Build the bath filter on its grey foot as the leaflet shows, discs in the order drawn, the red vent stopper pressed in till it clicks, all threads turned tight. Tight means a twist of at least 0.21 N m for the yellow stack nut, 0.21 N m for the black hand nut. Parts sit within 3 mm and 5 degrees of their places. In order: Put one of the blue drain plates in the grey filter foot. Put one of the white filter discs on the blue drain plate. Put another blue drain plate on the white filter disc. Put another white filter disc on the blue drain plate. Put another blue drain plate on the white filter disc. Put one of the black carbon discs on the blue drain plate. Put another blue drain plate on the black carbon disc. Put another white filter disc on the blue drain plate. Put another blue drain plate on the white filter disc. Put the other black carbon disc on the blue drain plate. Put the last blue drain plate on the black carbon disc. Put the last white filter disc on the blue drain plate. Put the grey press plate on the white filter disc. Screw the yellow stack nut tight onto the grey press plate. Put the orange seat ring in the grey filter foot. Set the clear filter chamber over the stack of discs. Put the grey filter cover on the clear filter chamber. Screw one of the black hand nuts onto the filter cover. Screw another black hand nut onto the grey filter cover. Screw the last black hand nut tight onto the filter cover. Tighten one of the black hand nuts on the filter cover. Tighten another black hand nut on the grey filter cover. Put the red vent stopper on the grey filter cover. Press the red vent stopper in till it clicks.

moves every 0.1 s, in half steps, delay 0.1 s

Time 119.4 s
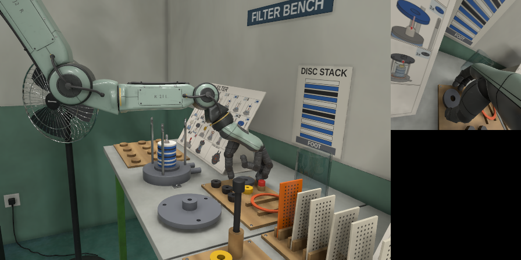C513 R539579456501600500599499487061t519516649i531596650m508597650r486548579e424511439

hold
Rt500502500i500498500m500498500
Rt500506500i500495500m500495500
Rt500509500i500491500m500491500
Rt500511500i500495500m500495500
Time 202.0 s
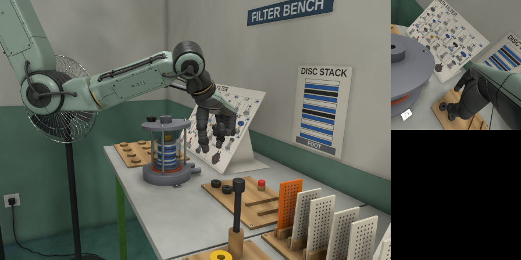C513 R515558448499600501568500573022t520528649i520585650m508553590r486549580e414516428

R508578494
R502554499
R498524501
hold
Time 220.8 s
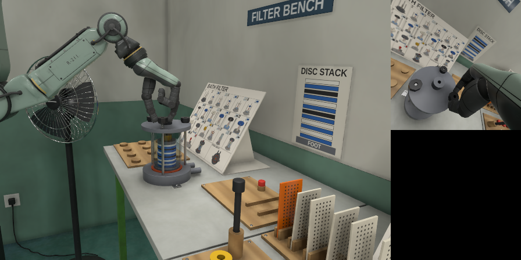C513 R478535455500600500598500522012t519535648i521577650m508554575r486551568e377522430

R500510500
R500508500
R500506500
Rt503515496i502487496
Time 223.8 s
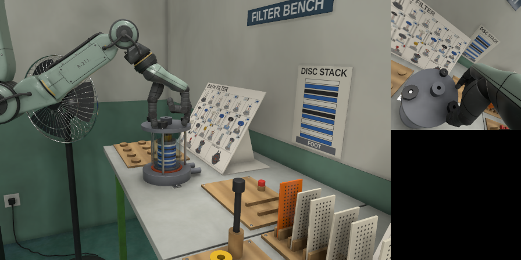C513 R484538460499600500597501522048t517507648i519595650m508553589r486549579e384522432

R547498498t505511500
R540498472t501512500
R518500455t498510500
R492500449t494504500
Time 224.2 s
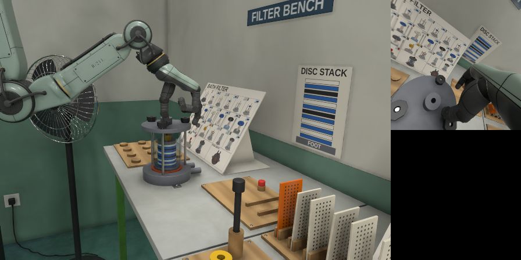C513 R493538459499600500598501522035t528520649i519595650m508553589r486549579e390521432

R467500464t493498500
R453502487t492492500
R457502512t495488501
R467502529t500485501
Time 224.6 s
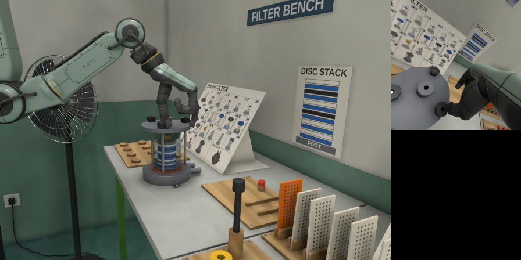C513 R487538453500600500598500522027t515527647i519595650m508553589r486549579e383522431

R483502542t506487501
R502502545t511493501
R524500537t512500501
R540500522t509506501
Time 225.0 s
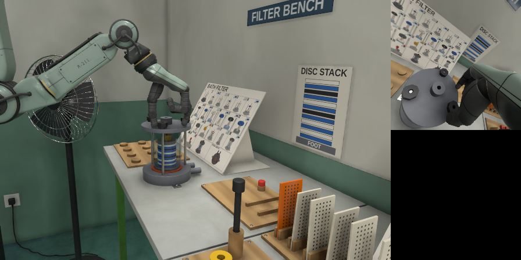C513 R484538460499600500597501523048t517506648i519595650m508553589r486549579e385522432

R546498496t505509500
R540498472t501511500
R516500456t495510500
R490500450t491505500
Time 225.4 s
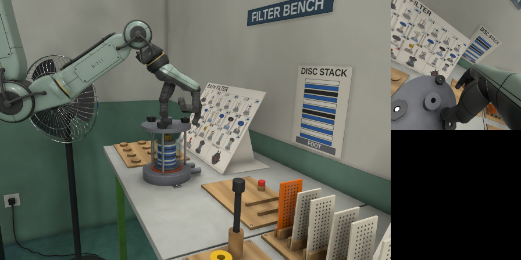C513 R493538459499600500598501522037t530518648i519595650m508553589r486549579e390521432

R467502464t489499500
R455502486t492492500
R456502510t496488501
R469502528t500487501
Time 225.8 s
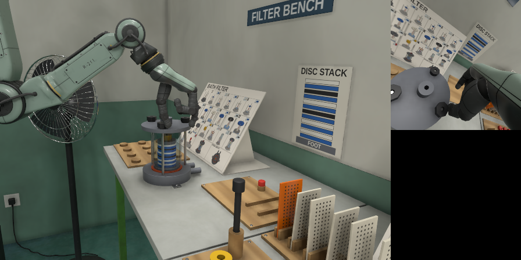C513 R487538453500600500598500522029t515526647i519595650m508553589r486549579e383522431

R485502541t505489501
R502502545t509495501
R524500536t511501501
R540498522t509506501
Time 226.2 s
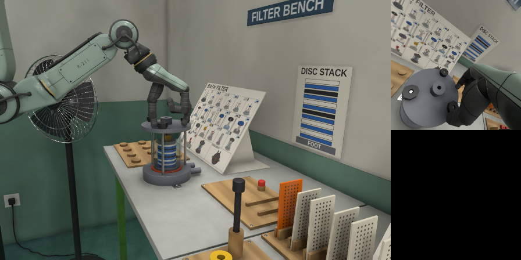C513 R484538461499600500597501522048t516507648i519595650m508553589r486549579e384522432

R547498498t505510500
R540500472t501512500
R518500455t497511500
R492500449t492505500
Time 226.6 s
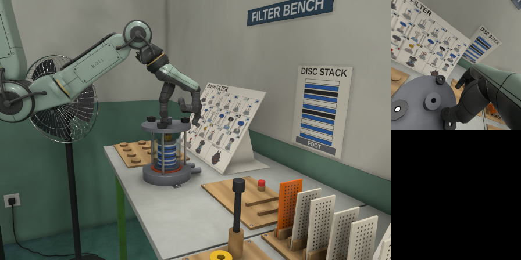C513 R493538459499600500598501522036t529518648i519595650m508553589r486549579e390521432

R467500464t490499500
R455500486t492493500
R457502512t496489500
R467504529t500487501
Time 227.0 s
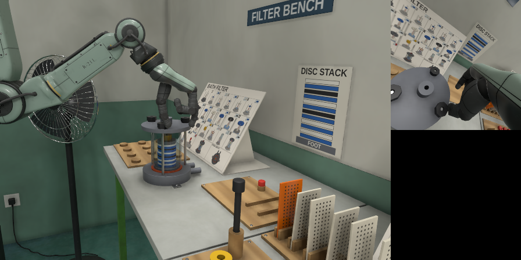C513 R487538453500600500598500522029t515526647i519595650m508553589r486549579e383522431

R485502541t506488501
R502500545t510494501
R524500536t512501501
R541500524t512507501
